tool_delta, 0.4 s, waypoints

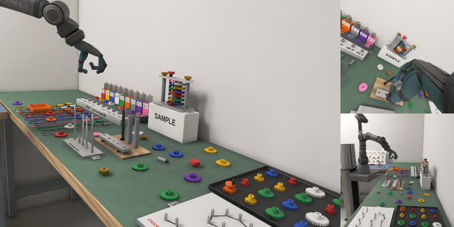R -258 102 989, -1 100 8, 95 -1 30, 17, tips 14 18 91, 14 59 92, 5 36 63. Base. Camera 333, 1 22 98, 100 -7 0

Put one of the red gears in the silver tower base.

R617512561496506510496t500503499i501496499m500500499
